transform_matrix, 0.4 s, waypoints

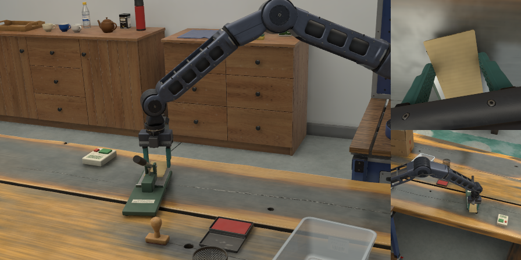R 556 -893 39, 0 0 -100, -28 96 0, 65. Camera 2098 -42 800, -85 -39 -34, -40 92 -4
matrix: -0.959 -0.282 0.001 0.556 -0.282 0.959 0.005 -0.893 -0.002 0.004 -1.000 0.039; gripper: 0.065

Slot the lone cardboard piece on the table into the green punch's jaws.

matrix: -0.959 -0.282 0.000 0.601 -0.282 0.959 0.004 -0.880 -0.001 0.004 -1.000 0.037; gripper: 0.062
